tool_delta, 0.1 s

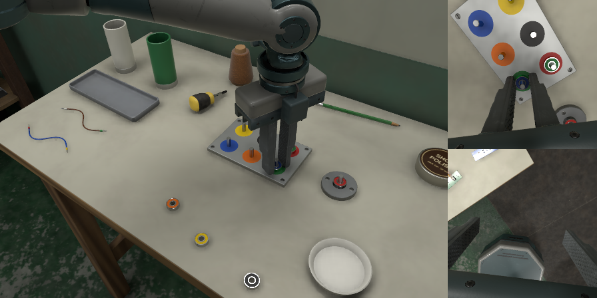R 290 277 -109, 0 100 0, 23 0 -97, 128. L 66 472 442, 0 100 0, 88 0 48, 21. Camera 1293, -4 70 71, 100 5 0

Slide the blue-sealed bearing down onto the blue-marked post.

R500500500500500500500 L500500498500500500479
